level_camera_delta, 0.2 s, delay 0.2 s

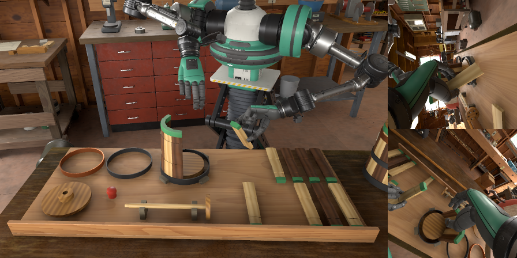R 9 400 826, 2 100 3, 8 3 -100, 32, tips 15 23 124, 23 70 125, 6 70 125, -10 40 66, -21 39 60. L 167 531 835, -61 60 -51, 70 11 -71, 29, tips 15 -25 124, 24 -69 125, 6 -69 125, -10 -43 56, -22 -42 51. Base. Camera 1440, 0 52 86, 100 1 0

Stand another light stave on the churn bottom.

R561492476527573488501t500500500r500500500l499500500 L496488493474520516485t502479494i499511497m500512496r500501500l500500500 B500500500
